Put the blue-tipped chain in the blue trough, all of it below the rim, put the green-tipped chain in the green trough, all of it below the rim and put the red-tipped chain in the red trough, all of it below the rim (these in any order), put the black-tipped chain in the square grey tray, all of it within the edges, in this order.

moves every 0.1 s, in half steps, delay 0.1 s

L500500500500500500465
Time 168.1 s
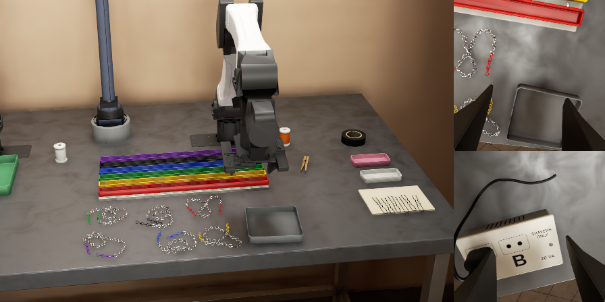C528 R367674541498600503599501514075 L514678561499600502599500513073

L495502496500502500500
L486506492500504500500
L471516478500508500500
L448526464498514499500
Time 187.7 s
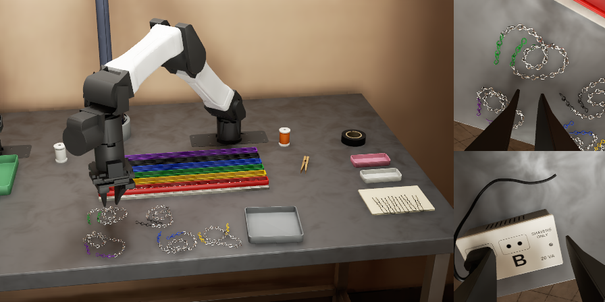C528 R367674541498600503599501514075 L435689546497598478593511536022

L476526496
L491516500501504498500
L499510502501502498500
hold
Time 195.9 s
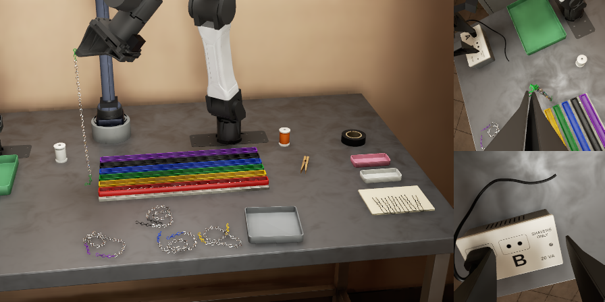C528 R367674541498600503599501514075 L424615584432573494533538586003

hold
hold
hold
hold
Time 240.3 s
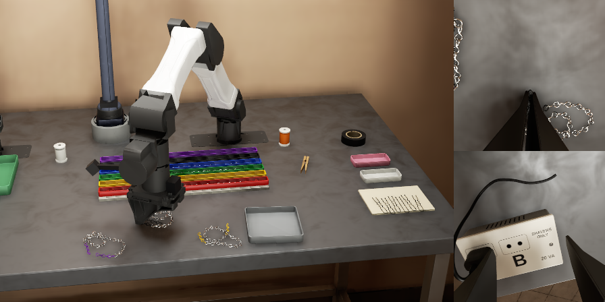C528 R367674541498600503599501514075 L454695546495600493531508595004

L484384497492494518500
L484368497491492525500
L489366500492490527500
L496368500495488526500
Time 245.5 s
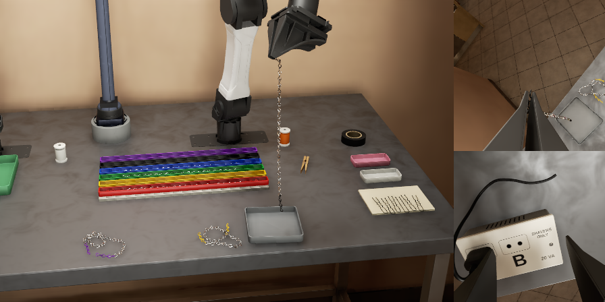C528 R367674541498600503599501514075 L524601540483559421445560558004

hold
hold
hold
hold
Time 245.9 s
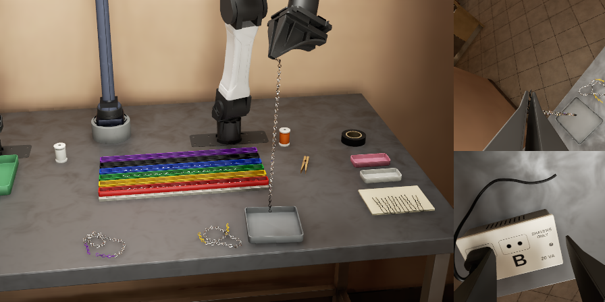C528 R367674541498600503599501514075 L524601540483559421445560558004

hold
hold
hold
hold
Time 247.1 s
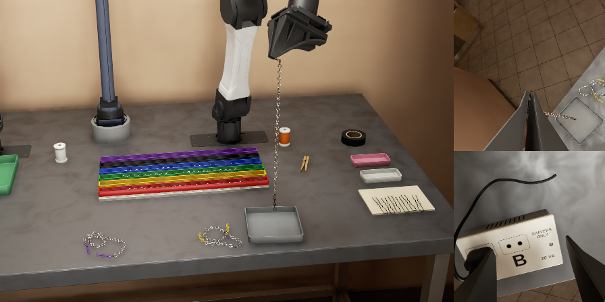C528 R367674541498600503599501514075 L524601540483559421445560558004

hold
hold
hold
hold
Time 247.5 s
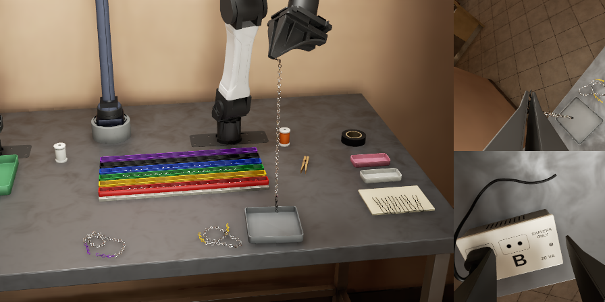C528 R367674541498600503599501514075 L524601540483559421445560558004

hold
hold
hold
hold
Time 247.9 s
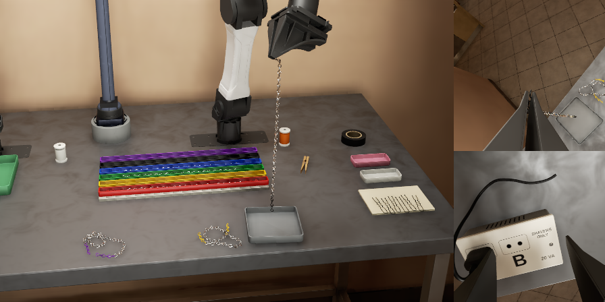C528 R367674541498600503599501514075 L524601540483559421445560558004

hold
hold
hold
hold
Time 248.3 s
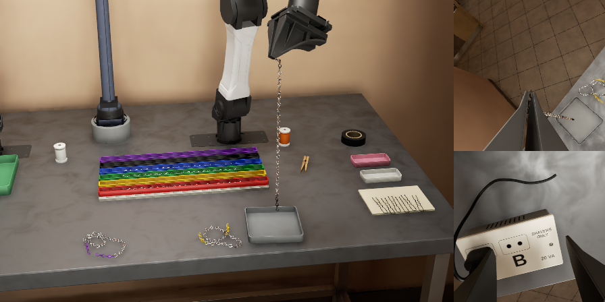C528 R367674541498600503599501514075 L524601540483559421445560558004

hold
hold
hold
hold
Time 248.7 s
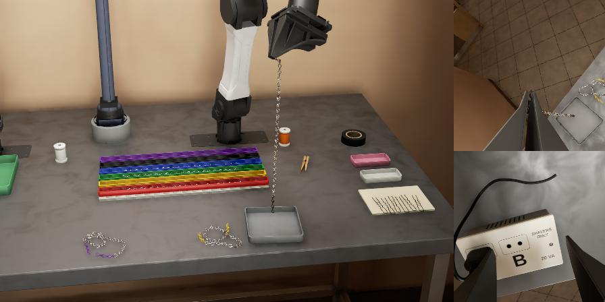C528 R367674541498600503599501514075 L524601540483559421445560558004

hold
hold
hold
hold
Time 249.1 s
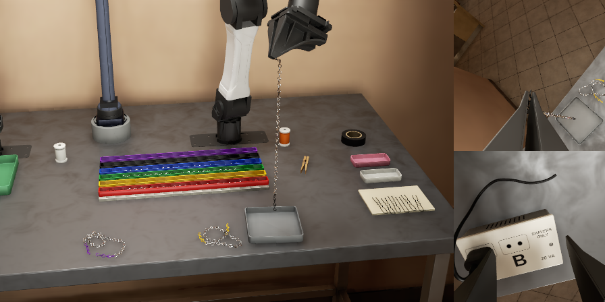C528 R367674541498600503599501514075 L524601540483559421445560558004

hold
hold
hold
hold
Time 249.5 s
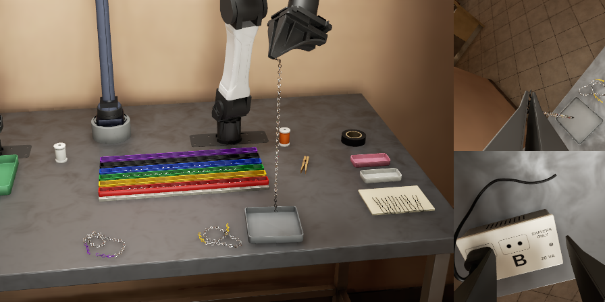C528 R367674541498600503599501514075 L524601540483559421445560558004

hold
hold
hold
hold
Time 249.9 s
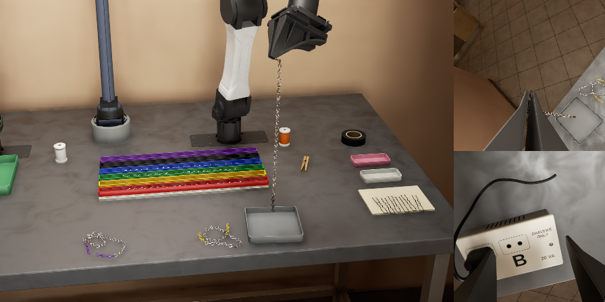C528 R367674541498600503599501514075 L524601540483559421445560558004

hold
hold
hold
hold
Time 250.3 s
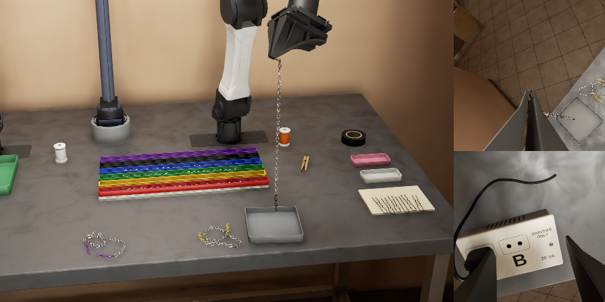C528 R367674541498600503599501514075 L524601540483559421445560558004

hold
hold
hold
hold
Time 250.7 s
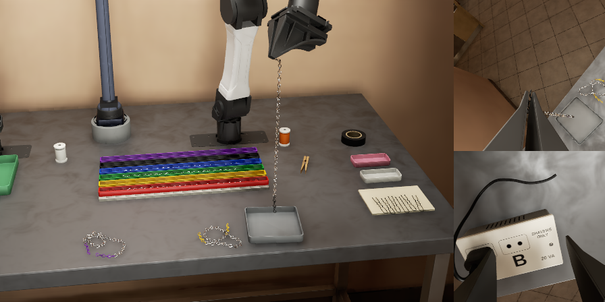C528 R367674541498600503599501514075 L524601540483559421445560558004

hold
hold
hold
hold
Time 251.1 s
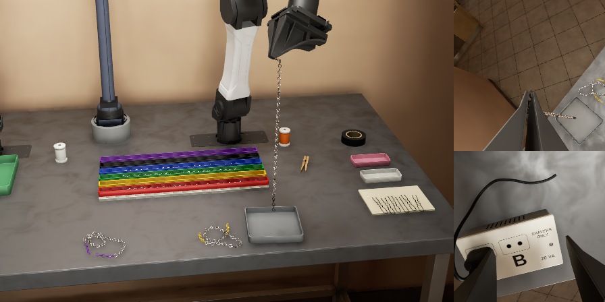C528 R367674541498600503599501514075 L524601540483559421445560558004

hold
hold
hold
hold
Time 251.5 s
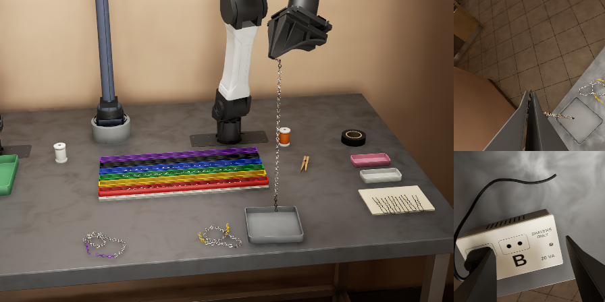C528 R367674541498600503599501514075 L524601540483559421445560558004

hold
hold
hold
hold
hold
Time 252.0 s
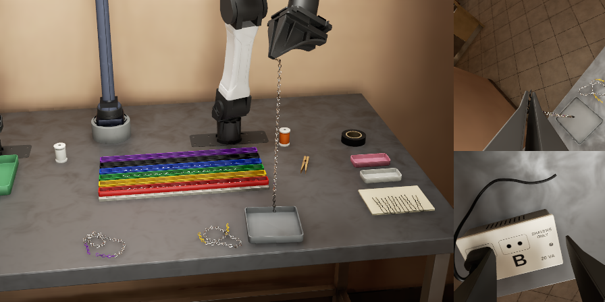C528 R367674541498600503599501514075 L524601540483559421445560558004

hold
hold
hold
hold
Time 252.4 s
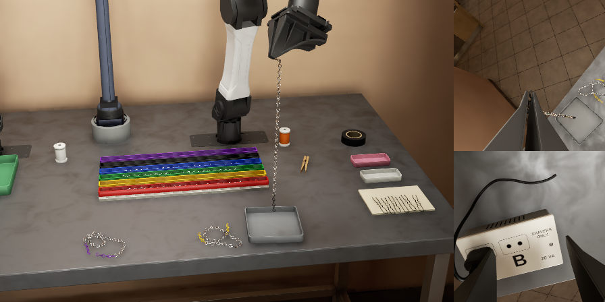C528 R367674541498600503599501514075 L524601540483559421445560558004

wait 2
L503510499502500501500
L504522502505500498500
L505548504511500494500
L507570508516500490500
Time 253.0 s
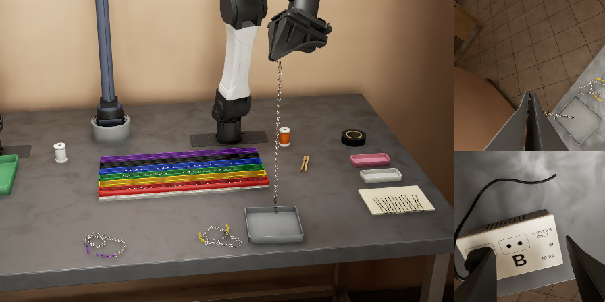C528 R367674541498600503599501514075 L524604540483561423445559559004

L505592509519502487500
L500604509522506486500
L499610508524508485500
L500612509527510484500
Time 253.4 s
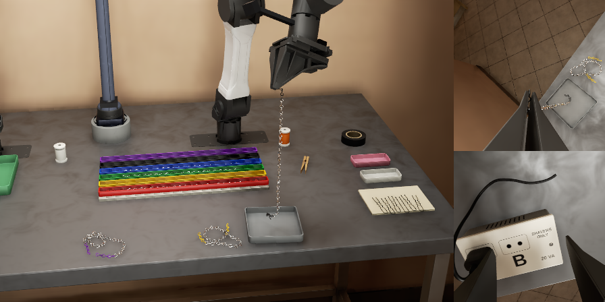C528 R367674541498600503599501514075 L525623541487573433451554568004

L501614507528512482500
L503618503528514482500
L504620502529516485500
L503620503531516485500
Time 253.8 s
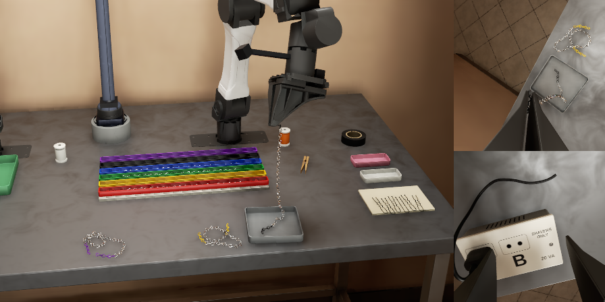C528 R367674541498600503599501514075 L525646543492586450464545582004

L503618503531518485500
L502618505531520485500
L500616504531522485500
L496616505533524484500
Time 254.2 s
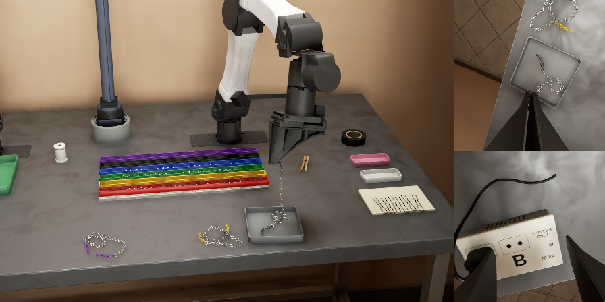C528 R367674541498600503599501514075 L526666543495594466476532592004

L491610505531524485500
L489600504527524488500
L488578501522522490500
L487560499519518493500
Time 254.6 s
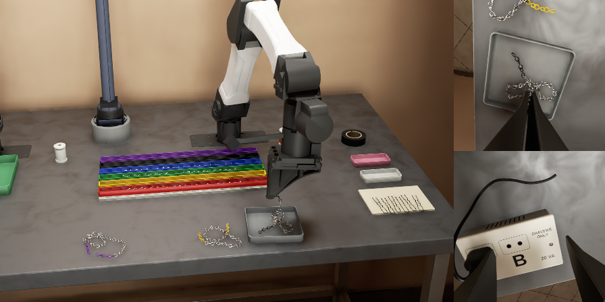C528 R367674541498600503599501514075 L524687544500599486495514599004

L490540498513512495500
L492526499508508497500
L496514500
hold
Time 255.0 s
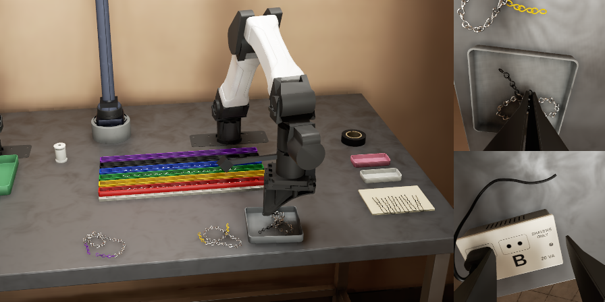C528 R367674541498600503599501514075 L523693543502600491500509600004

hold
L500504500501502498510
hold
hold
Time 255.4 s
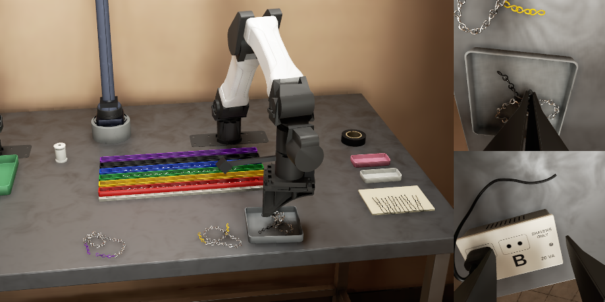C528 R367674541498600503599501514075 L523693543503600491501509600014

hold
hold
L497496501
L497484501
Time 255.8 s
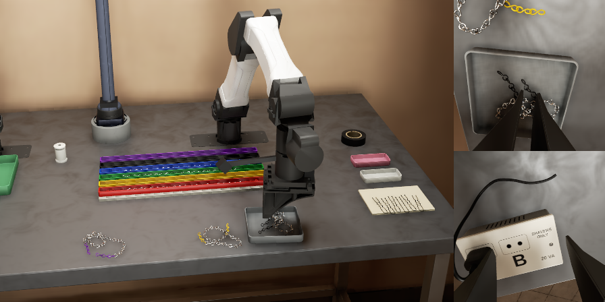C528 R367674541498600503599501514075 L523692544502600492501508600014

L500458500498502499500
L503430499493500497540
L499412497488502497540
L500408500486500496540
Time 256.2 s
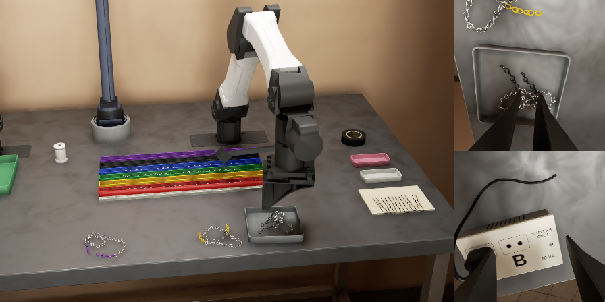C528 R367674541498600503599501514075 L523680544503599488501512599051

L498426499488502497535
L502450501493500497500
L498474499
L502486501
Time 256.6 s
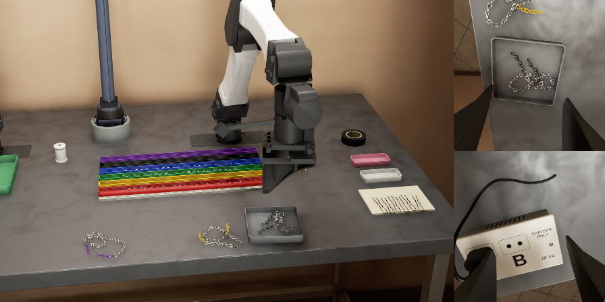C528 R367674541498600503599501514075 L523673544505599485501515599075

hold
hold
hold
hold
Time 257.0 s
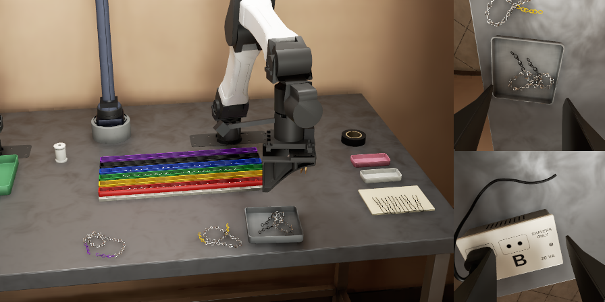C528 R367674541498600503599501514075 L523673544504599485501515599075

hold
hold
hold
hold
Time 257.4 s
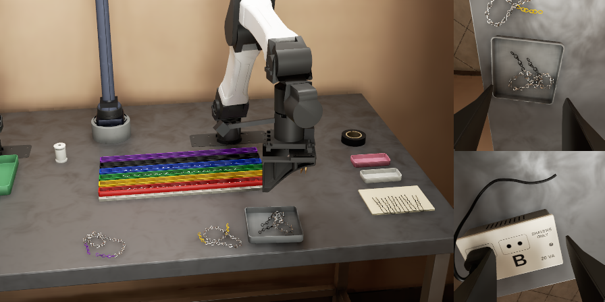C528 R367674541498600503599501514075 L523673544504599485501515599075

done
